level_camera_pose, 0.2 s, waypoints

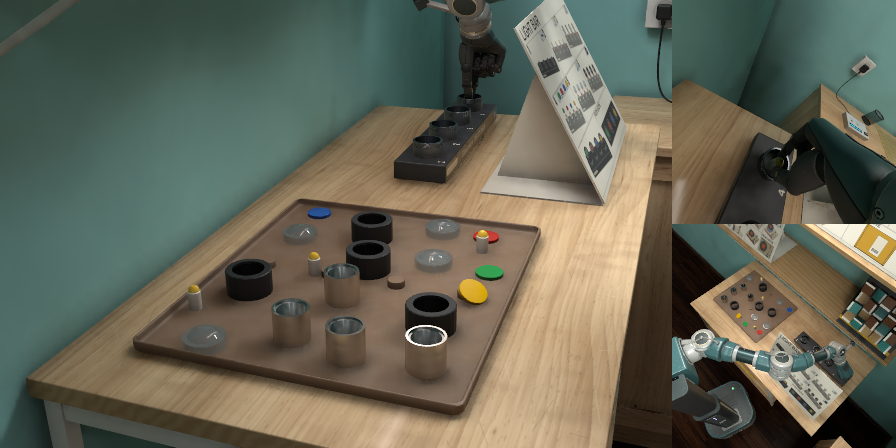R 256 417 1648, -7 100 -3, 49 6 87, 4, tips 16 33 124, 17 57 125, 6 45 62, -10 43 56, -22 42 51. Base. Camera 494, -1 39 92, 100 3 0
R564604662493600497549506587004t500500500i500500500m500500500r500500500l500500500 B500500500

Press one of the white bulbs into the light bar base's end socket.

R564606662493600497549506587000t502515495i501486495r500499500l501500500
